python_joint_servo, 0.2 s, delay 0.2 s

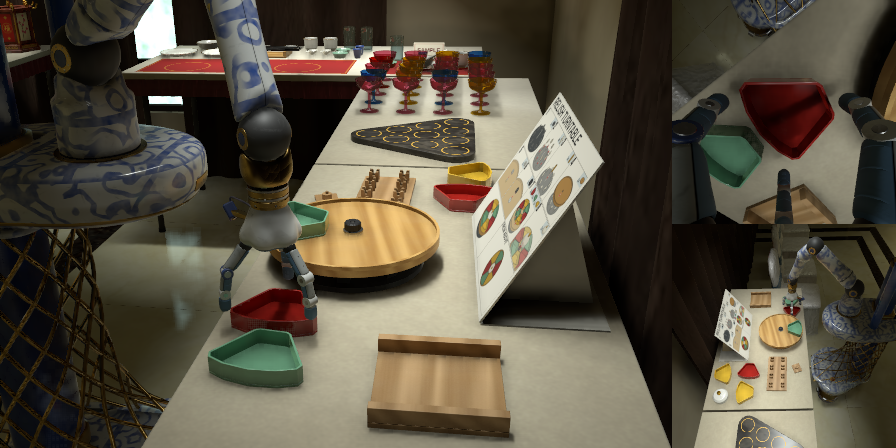R joints 22 45 -10 113 18 23 -73, 421 -208 53, 0 0 -100, 89 46 0, 134, tips 0 -75 147, 65 37 147, -65 37 147. Torso joints 576. Base. Camera 682 -1132 574, -16 91 -39, 99 16 -2
arm.servo_j([0.383, 0.787, -0.171, 1.981, 0.321, 0.402, -1.276])
arm.gripper.move(0.134)
arm.move_thumb(0.000, -0.075, 0.147)
arm.move_index(0.065, 0.037, 0.147)
arm.move_middle(-0.065, 0.037, 0.147)
torso.move(0.576)
base.move(0.000, 0.000, 0.000)

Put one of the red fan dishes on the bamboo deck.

arm.servo_j([0.390, 0.815, -0.159, 1.974, 0.325, 0.381, -1.279])
arm.gripper.move(0.133)
arm.move_thumb(0.000, -0.074, 0.147)
arm.move_middle(-0.064, 0.037, 0.147)
